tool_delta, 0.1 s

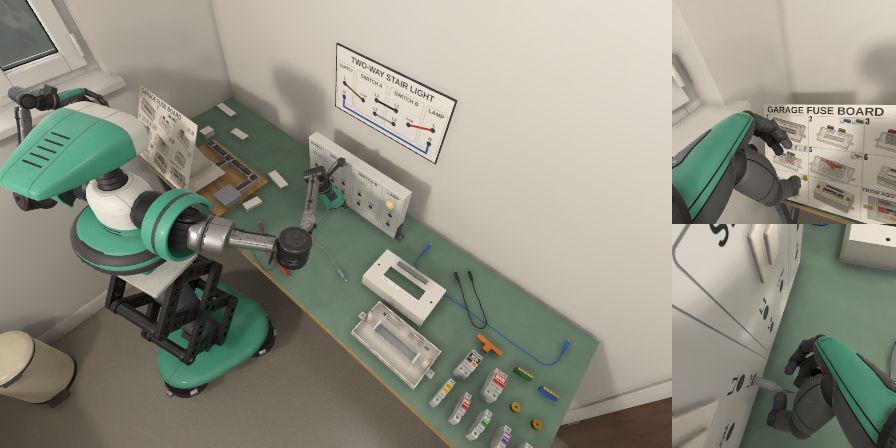R 25 1073 927, 2 77 64, 62 50 -61, 14, tips 18 26 107, 17 67 108, 6 43 74, -10 41 64, -22 39 58. L -824 802 1077, 51 86 11, -12 20 -97, 35, tips 15 -21 124, 24 -72 126, 6 -71 126, -10 -40 66, -21 -39 59. Base. Camera 1146, 2 80 59, 100 -2 0

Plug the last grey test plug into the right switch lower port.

R486490454497495487501t500500500i500500500m500500500r500499501l500500500 L500501500t500500500m500500500r500500500l500500500 B500500500
